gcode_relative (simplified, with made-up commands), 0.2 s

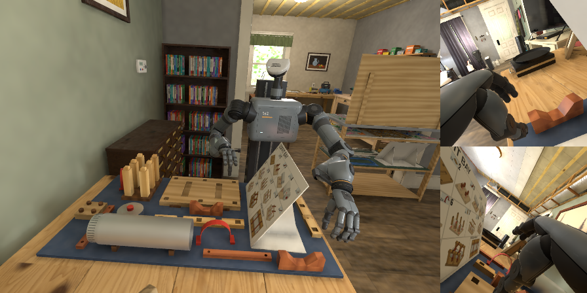R 417 -261 876, 76 8 -65, 65 5 76, 96, tips 17 -13 122, 29 106 123, 6 107 125, -18 107 121. L 788 39 856, 28 -34 -90, -96 0 -29, 52, tips 17 -12 124, 27 -80 125, 6 -81 125, -16 -81 121. Base. Camera 1341 -337 1322, -94 2 -34, 0 100 5

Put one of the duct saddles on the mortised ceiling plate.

T2 G91 G1 X16.5 Y-21.9 Z-25.0 A-0.5 B2.6 C1.4 S51.3
T2 M100 (thumb) -0.5 2.8 0.1
T2 M100 (index) 0.1 0.4 0.0
T2 M100 (middle) 0.0 1.9 0.1
T2 M100 (ring) -0.1 0.3 0.0
